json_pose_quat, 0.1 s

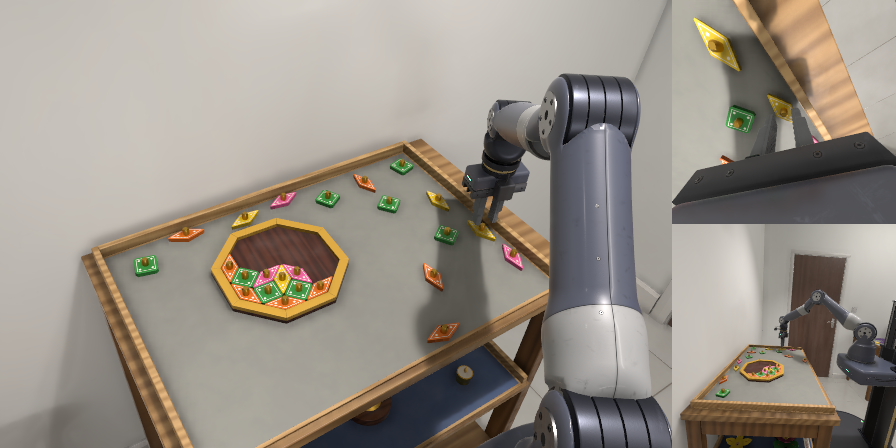R 543 -339 49, 0 0 -100, -29 -96 0, 24. Base. Camera -41 414 831, 61 -41 -67, -53 -85 4
{"arm": {"position": [0.543, -0.339, 0.049], "rotation": [0.001, 0.989, -0.147, 0.001], "gripper": 0.024}, "base": [0.000, 0.000, 0.000]}

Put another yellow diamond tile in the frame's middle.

{"arm": {"position": [0.543, -0.338, 0.032], "rotation": [0.001, 0.989, -0.147, 0.000]}}
